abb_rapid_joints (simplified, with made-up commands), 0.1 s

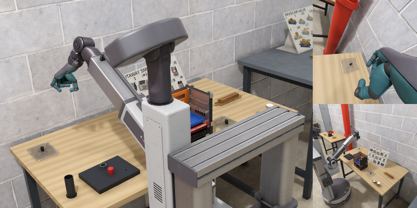R joints -3 121 223 22 -93 -32, 715 111 303, -5 -2 -100, 74 67 -5, 19, tips 17 21 105, 17 74 105, 6 36 87, -9 31 79, -18 32 70. Torso joints 448. Base. Camera -821 738 959, 74 -53 -41, -60 -80 -6
MoveAbsJ [-2.7,120.8,223.2,21.6,-93.3,-32.2], v10, fine, tool0;
g_MoveTo 19.1;
Set_thumb [17.0,21.2,104.9];
Set_index [16.8,74.4,105.0];
Set_middle [5.8,36.1,86.6];
Set_ring [-8.5,31.3,78.6];
Set_little [-18.1,32.0,70.3];
Set_torso [447.9];
Set_base [0.0,0.0,0.0];

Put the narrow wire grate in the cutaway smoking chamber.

MoveAbsJ [-4.6,117.4,253.3,23.2,-90.8,-36.7], v1500, fine, tool0;
g_MoveTo 19.0;
Set_thumb [16.6,21.1,105.0];
Set_index [16.6,74.0,105.7];
Set_middle [6.2,36.2,86.3];
Set_ring [-8.5,31.2,78.1];
Set_little [-17.9,32.2,70.9];
